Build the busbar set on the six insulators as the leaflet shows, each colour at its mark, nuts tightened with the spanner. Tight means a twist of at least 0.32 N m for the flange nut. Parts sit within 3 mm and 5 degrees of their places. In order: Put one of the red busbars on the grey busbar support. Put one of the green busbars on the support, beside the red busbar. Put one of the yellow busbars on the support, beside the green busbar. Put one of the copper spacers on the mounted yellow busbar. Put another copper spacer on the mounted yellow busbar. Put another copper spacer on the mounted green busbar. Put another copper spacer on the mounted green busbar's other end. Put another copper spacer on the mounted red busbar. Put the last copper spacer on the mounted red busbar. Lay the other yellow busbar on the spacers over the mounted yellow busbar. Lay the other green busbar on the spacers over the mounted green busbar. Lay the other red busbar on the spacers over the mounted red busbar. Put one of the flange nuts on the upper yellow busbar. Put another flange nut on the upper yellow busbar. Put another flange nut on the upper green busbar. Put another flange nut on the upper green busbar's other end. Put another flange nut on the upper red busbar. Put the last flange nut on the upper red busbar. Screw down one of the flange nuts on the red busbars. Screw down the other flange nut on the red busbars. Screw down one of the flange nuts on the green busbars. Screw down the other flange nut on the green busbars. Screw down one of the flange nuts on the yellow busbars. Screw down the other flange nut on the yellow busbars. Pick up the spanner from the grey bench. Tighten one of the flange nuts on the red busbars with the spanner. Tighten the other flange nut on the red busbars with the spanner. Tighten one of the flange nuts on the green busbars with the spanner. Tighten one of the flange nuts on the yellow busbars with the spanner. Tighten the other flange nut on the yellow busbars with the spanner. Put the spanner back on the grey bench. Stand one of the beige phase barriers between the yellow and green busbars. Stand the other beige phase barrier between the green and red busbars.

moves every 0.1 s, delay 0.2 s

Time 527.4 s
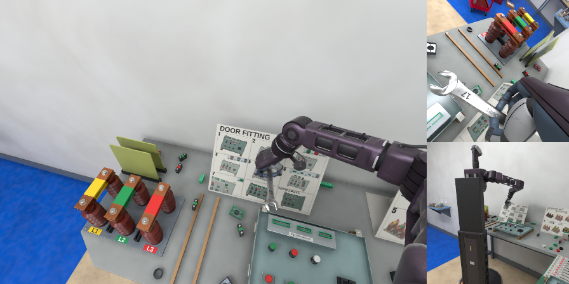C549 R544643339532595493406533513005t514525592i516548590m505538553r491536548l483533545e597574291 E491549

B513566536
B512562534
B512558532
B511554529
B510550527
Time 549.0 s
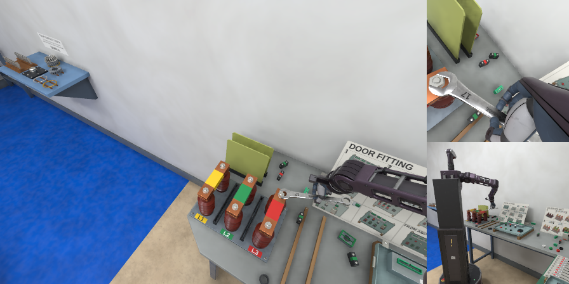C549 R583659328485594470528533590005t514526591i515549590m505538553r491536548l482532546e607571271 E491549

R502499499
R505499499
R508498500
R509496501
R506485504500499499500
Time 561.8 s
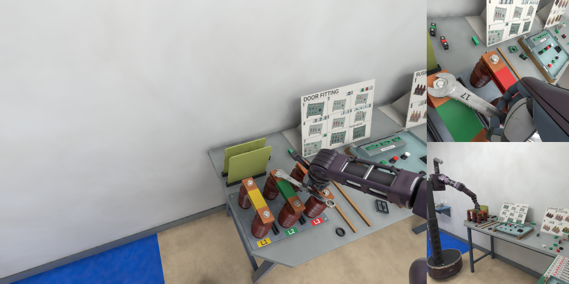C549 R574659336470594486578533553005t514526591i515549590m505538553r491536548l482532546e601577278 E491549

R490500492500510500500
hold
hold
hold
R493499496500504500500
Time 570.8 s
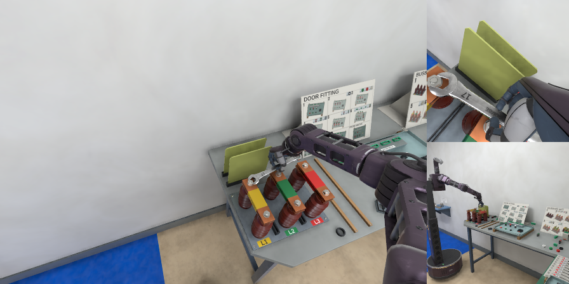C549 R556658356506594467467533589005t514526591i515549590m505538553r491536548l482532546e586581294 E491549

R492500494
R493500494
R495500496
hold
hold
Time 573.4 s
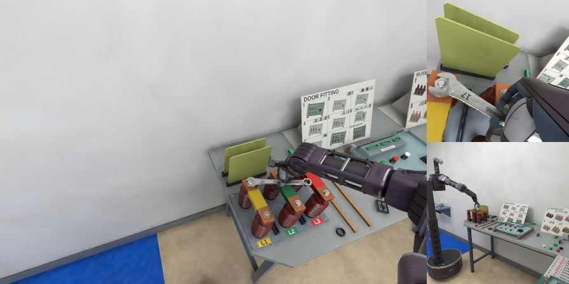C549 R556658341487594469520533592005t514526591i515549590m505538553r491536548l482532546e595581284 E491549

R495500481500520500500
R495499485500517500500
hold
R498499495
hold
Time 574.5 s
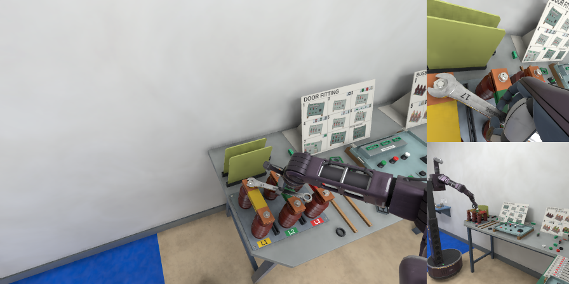C549 R553659334477594475550533580005t514526591i515550590m505538553r491536548l482532546e596582282 E491549

hold
hold
hold
R496499493500505500500
R494499490500509500500
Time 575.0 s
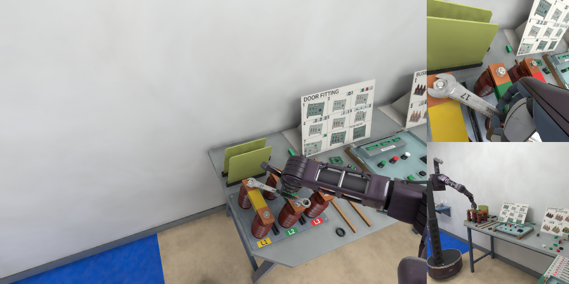C549 R552659332475594478557533576005t514526591i515550590m505538553r491536548l482532546e596583281 E491549

R494499491500508500500
hold
R497500495
hold
hold
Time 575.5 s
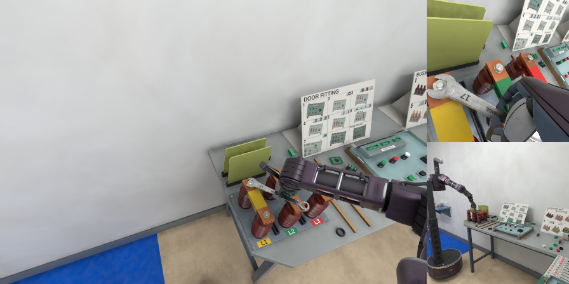C549 R551658330473594480563533570005t514527591i515550590m505538553r491536548l482532546e596584281 E491549

R500499500499494500500
R502499504499489500500
R502499504500491500500
hold
hold
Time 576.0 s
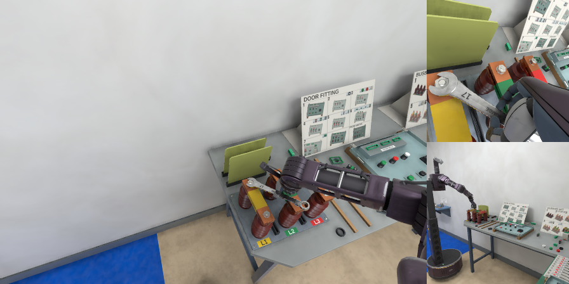C549 R552659332475594477556534576005t514526591i515549590m505538553r491536548l482532546e596583282 E491549

hold
hold
hold
R501499499500499500500
R504499499500498500500
R505499499
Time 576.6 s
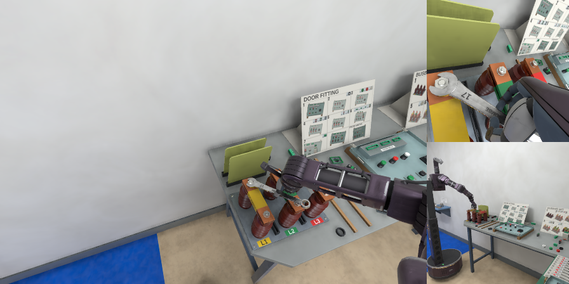C549 R553659332475594477555534576005t514526591i515549590m505538553r491536548l482532546e597583282 E491549

R505499498
hold
hold
hold
hold
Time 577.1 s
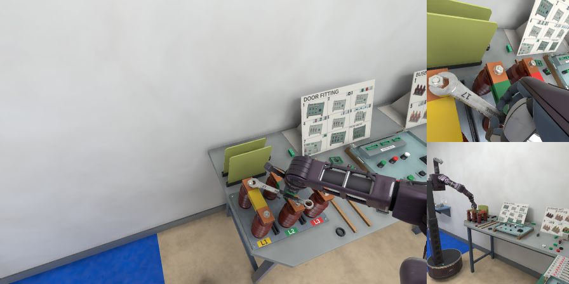C549 R555659332476594476554534577005t514526591i515549590m505538553r491536548l482532546e598582281 E491549

hold
R500499500
hold
R499499500
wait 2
R502499499
R505498498
R507498497
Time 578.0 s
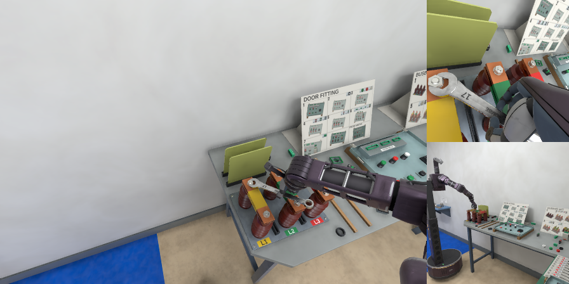C549 R555659332476594476554534577005t514526591i515549590m505538553r491536548l482532546e598582281 E491549

R507496497
R505487498500498500500
R504479500500496500500
R504482504501490500500
R506491508500484500500
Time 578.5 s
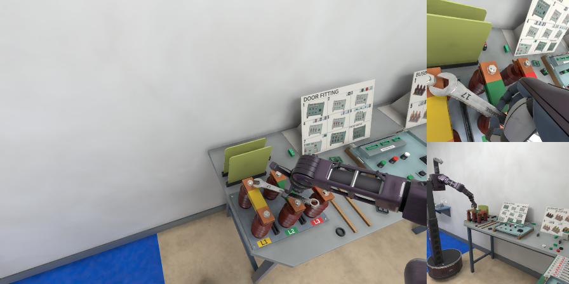C549 R558654331476594476552534578005t514526591i515549590m505538553r491536548l482532546e601578279 E491549

R508498509500480500500
R509499510500480500500
R509499509500480500500
R508499510500480500500e501493503
R508499509501480500500
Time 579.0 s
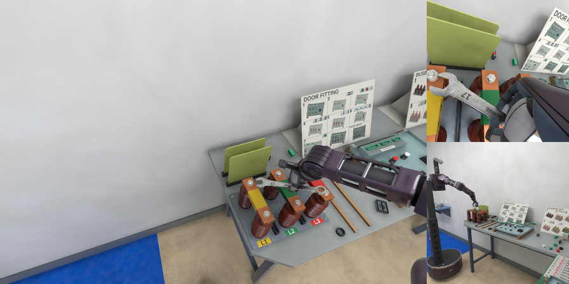C549 R563652336485594470526534591005t514526591i515549590m505538553r491536548l482532546e602575278 E491549

R508499510501480500500
R508499509500480500500
R508499509500479500500
R508499508501479500500
R508499508501480499500
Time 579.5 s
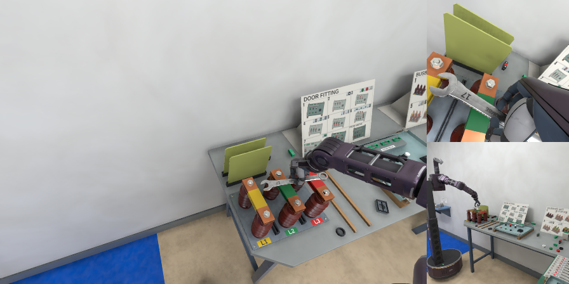C549 R568652341497594466490533594005t514526591i515549590m505538553r491536548l482532546e601574280 E491549

R508498509500480499500
R508498509500480500500
R508499509500479500500
R508500508500479500500
R508499508500479500500
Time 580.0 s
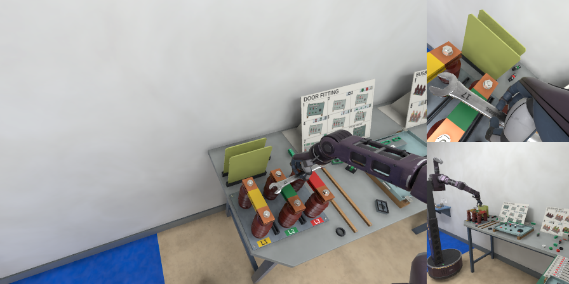C549 R573652345508594468461533586005t514526591i515549590m505538553r491536548l482532546e599574283 E491549

R508498508501480500500
R508499508501480499500
R508499508500480499500
R507499508500480500500
R508499508500480500500
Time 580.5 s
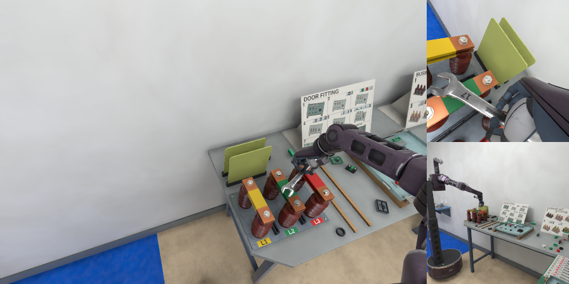C549 R578652350519594472434533568005t514526591i515549590m505538553r491536548l482532546e595577288 E491549

R506502506501484500500
R504506504500489499500
R502513501500494499500
R500515499
R499511498
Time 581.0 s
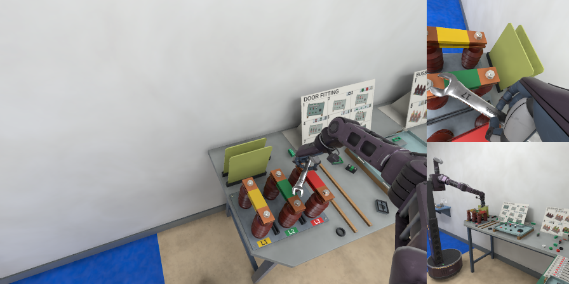C549 R581655353525594477420533550005t514526591i515549590m505538553r491536548l482532546e588580293 E491549

hold
R499499499
hold
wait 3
R499498499
hold
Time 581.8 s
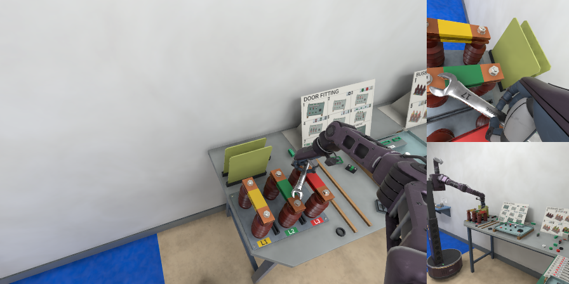C549 R581658353525594478420533550005t514526591i515549590m505538553r491536548l482532546e587582293 E491549

hold
hold
R499498496499499501500
R499498493
R499498493499499501500
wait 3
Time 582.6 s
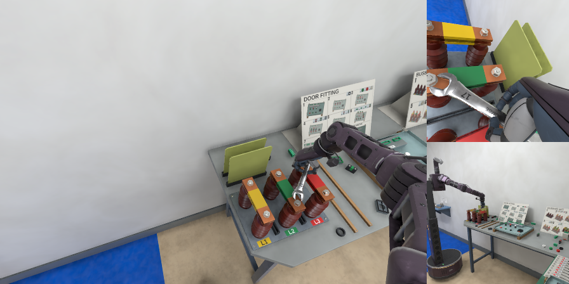C549 R581657352524594477419533549005t514526591i515549590m505538553r491536548l482532546e588582292 E491549

R498499499
R498499499
R498499499
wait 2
R498499498
R498499496
R498499495
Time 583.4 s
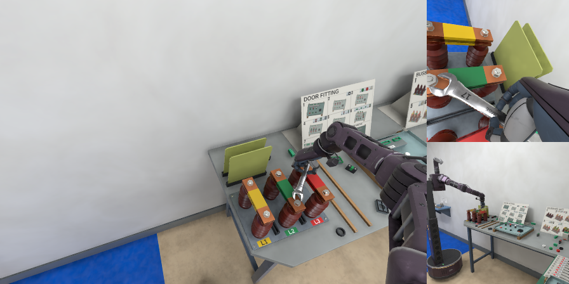C549 R581658352524594477419533549005t514526591i515549590m505538553r491536548l482532546e588582292 E491549

R499499494
hold
hold
hold
R497499496
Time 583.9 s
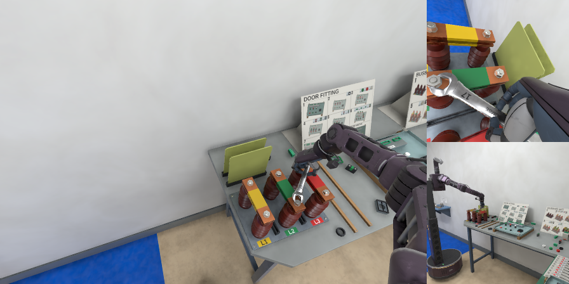C549 R581658350524594477419533549005t514526591i515549590m505538553r491536548l482532546e589581291 E491549

R497499492
R497499489e509494494
R498499490
R498499493
hold
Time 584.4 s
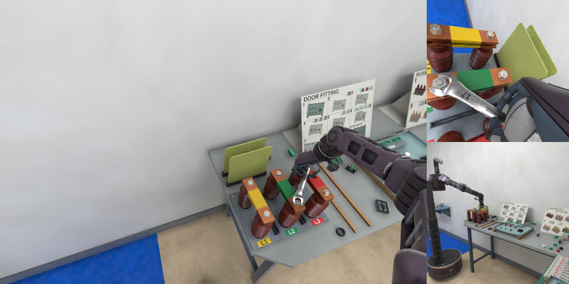C549 R580658347524594477419533549005t514526591i515549590m505538553r491536548l482532546e592580289 E491549

hold
hold
hold
R503499496500506500500
R507500494500511500500
R509500493500514500500
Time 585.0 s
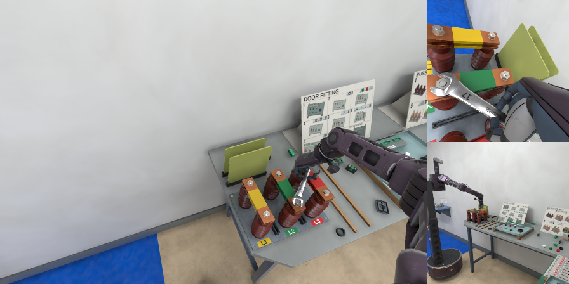C549 R580658346524594477419533549005t514526591i515549590m505538553r491536548l482532546e593580288 E491549

R509500492500513500500
R506499494500509499500
hold
hold
R500499498500500500500
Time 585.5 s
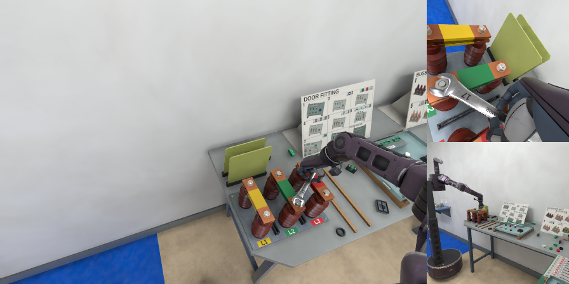C549 R583658344519594472430533563005t514526591i515549590m505538553r491536548l482532546e596578285 E491549

hold
hold
R504500494500507500500
R508500490500514500500
R511500487500519500500
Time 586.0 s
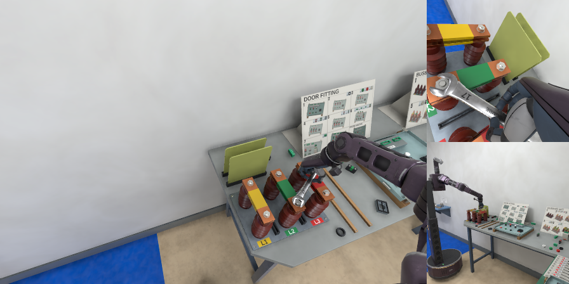C549 R584658344519594472430533564005t514526591i515549590m505538553r491536548l482532546e597578284 E491549

R510499487500518500500
R506499490500512500500
hold
hold
hold
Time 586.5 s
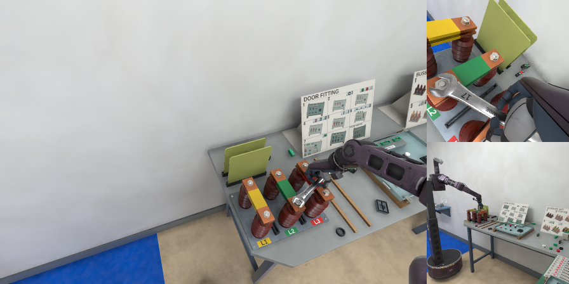C549 R588658340511594468448533579005t514526591i515549590m505538553r491536548l482532546e601576280 E491549

R503500493500506500500
R506500489500512500500
R507500487500515500500
R506499487500514499500
R504499490500509499500
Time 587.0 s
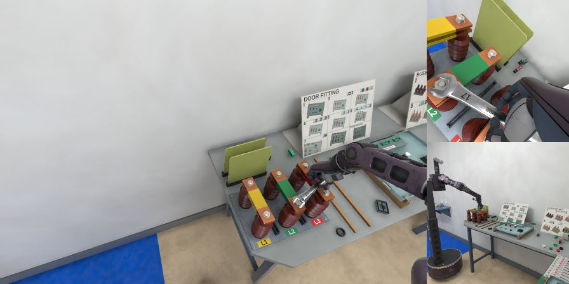C549 R589658338507594467459533585005t514526591i515549590m505538553r491536548l482532546e603575277 E491549

hold
R500500496
hold
hold
R502500492500506500500
R504500488500511500500
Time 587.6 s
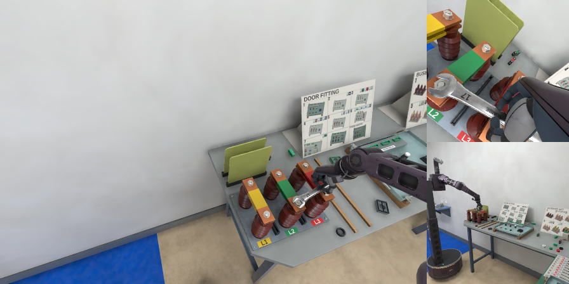C549 R590658336505594467466533588005t514526591i515550590m505538553r491536548l482532546e604573275 E491549

R503499488499510500500
R501499492
hold
R500500496
hold
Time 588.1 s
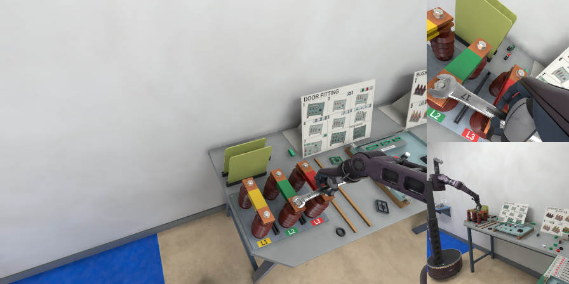C549 R591658334501594466476533591005t513526591i515550590m505538553r491536548l482532546e606572273 E491549

R501500494500502500500
R502500491500506500500
R502500489500507500500
R501500491500505500500
hold
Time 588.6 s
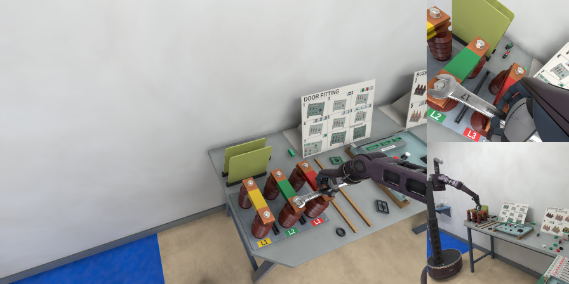C549 R592658332498594466481533592005t513526591i515550590m505538553r491536548l482532546e607571271 E491549

hold
R498500500500495499500
R497499503500490499500
R497499503500492500500
hold
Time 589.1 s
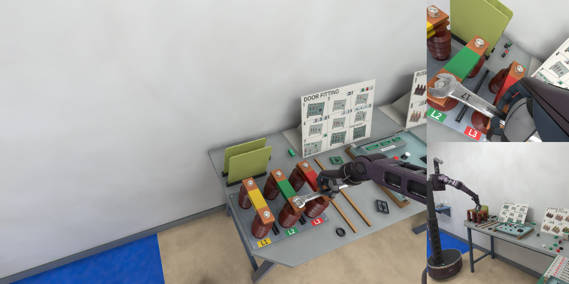C549 R591659333500594466477533591005t514526591i515550590m505538553r491536548l482532546e606572273 E491549

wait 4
R498499499
hold
hold
R499499501500499500500
R500499503500498500500
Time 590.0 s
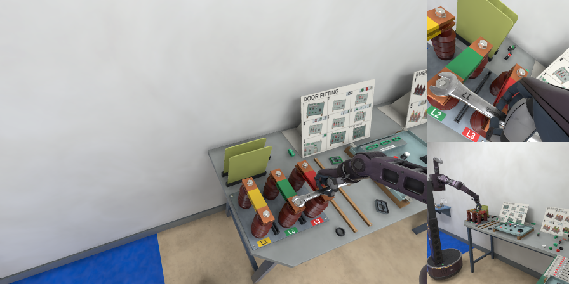C549 R591659334501594466474533591005t514526591i515549590m505538553r491536548l482532546e605572273 E491549

R503498504
R504498503
hold
R500499500
hold
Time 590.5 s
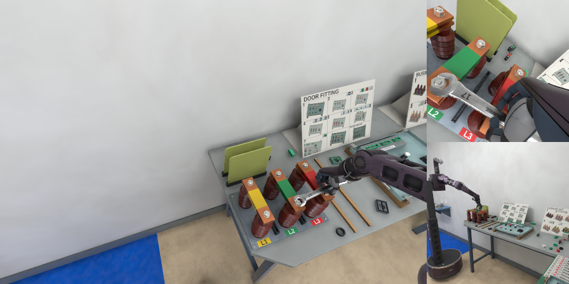C549 R593658335501594466473533590005t514526591i515549590m505538553r491536548l482532546e605573274 E491549

hold
R502499501
R505498503
R507498505
R506495506
R502487504500499499500
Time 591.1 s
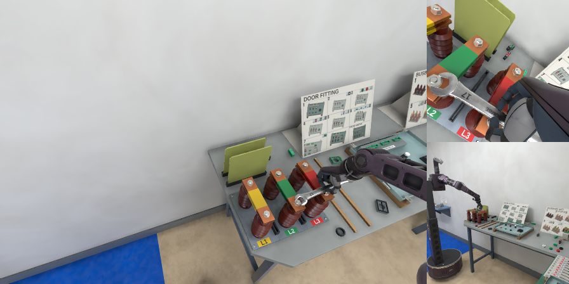C549 R595658337501594466473533590005t514526591i515549590m505538553r491536548l482532546e604574275 E491549

R494479502500496499500
R482482502500491500500
R470490503500485500500
R463497505501481500500e493503512
R462498505500481500500e492502512
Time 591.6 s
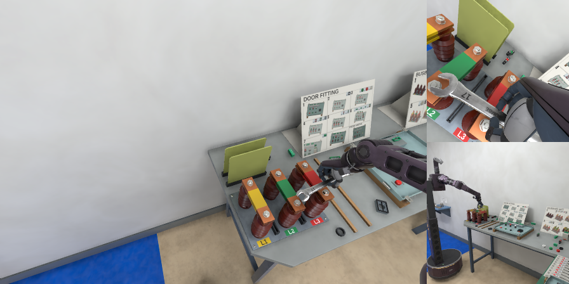C549 R590652339506594466463533587005t514526591i515549590m505538553r491536548l482532546e604572276 E491549

R462499505500481500500
R463499504500481500500
R463499504500481501500
R463498504500481501500
R462498505500481500500
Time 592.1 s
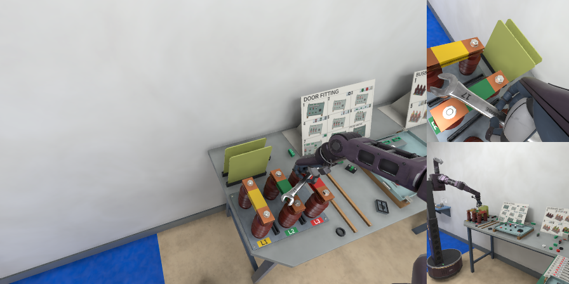C549 R570652342517594471434533568005t514526591i515549590m505538553r491536548l482532546e600575282 E491549

R463499504500481500500
R463499504500481500500
R465499504501482500500
R473502503501486500500
R482507501500491500500
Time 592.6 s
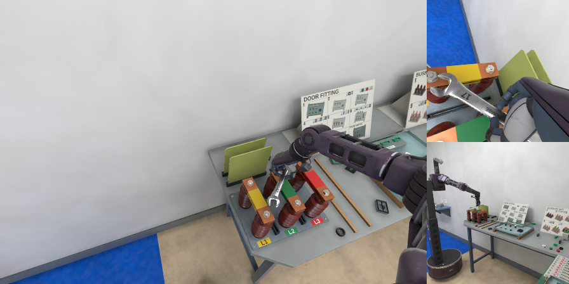C549 R555652344525594478417533546005t514526591i515549590m505538553r491536548l482532546e592579290 E491549

R491513500500495500500
R496515499
R499511499
hold
hold
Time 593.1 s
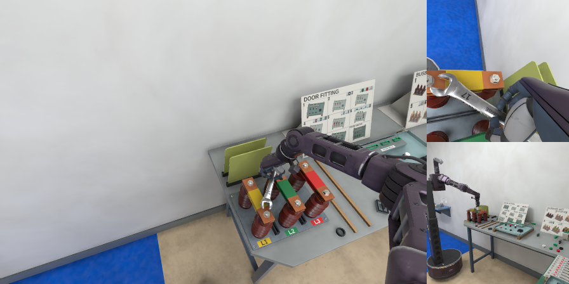C549 R550658345527594480414533538005t514526591i515549590m505538553r491536548l482532546e587582293 E491549

hold
hold
hold
R500499499
hold
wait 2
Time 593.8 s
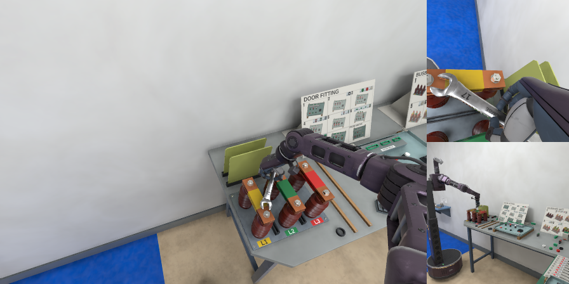C549 R550658345527594480414533538005t514526591i515549590m505538553r491536548l482532546e587582293 E491549

R499499496499500500500
R500499494498499501500
R500499494
hold
hold
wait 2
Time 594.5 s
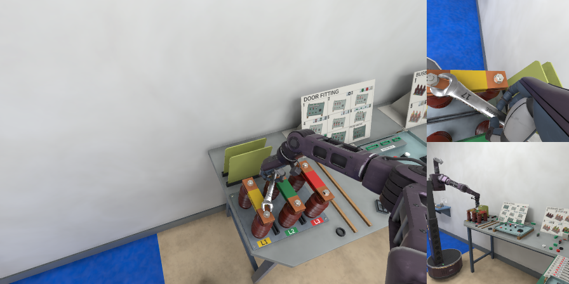C549 R551658343526594479413533537005t514526591i515549590m505538553r491536548l482532546e588582292 E491549

R498499499
R497499499
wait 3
R499498498
R498498496
R498499495
R498500495
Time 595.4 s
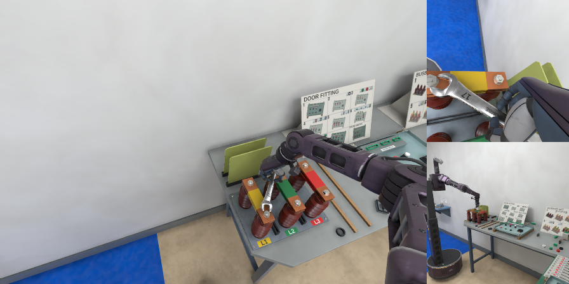C549 R550658343526594479413533537005t514526591i515549590m505538553r491536548l482532546e588582292 E491549

hold
hold
hold
R500499495
R500499492500501499500
R500500489499502499500e506495497
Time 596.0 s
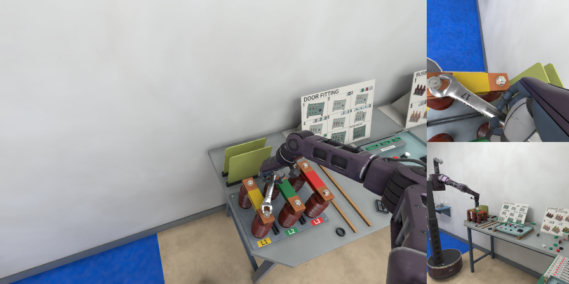C549 R550658342526594479413533537005t514526591i515549590m505538553r491536548l482532546e589582291 E491549

R499500490
R498500493
hold
R499499498
hold
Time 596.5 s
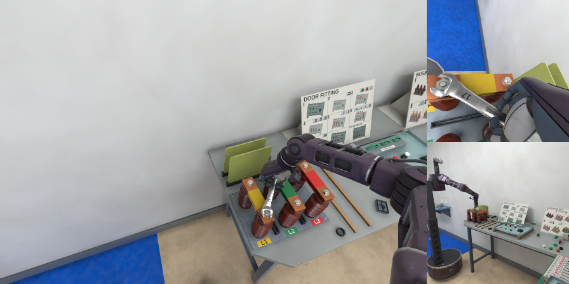C549 R550658338527594478414534538005t514526591i515549590m505538553r491536548l482532546e590581290 E491549

hold
R504499496500507500500
R510500494500515500500
R514500492500519500500
R513500491500518500500
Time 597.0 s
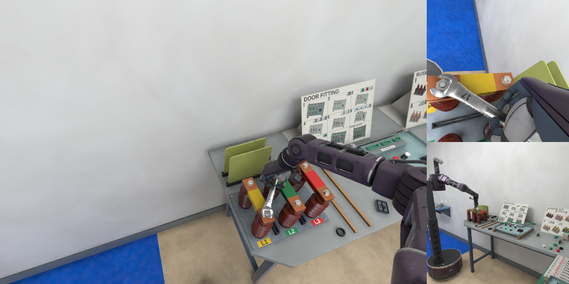C549 R552658337524594475418534546005t514526591i515549590m505538553r491536548l482532546e592580288 E491549

R508499493500512500500
hold
hold
R500500498
hold
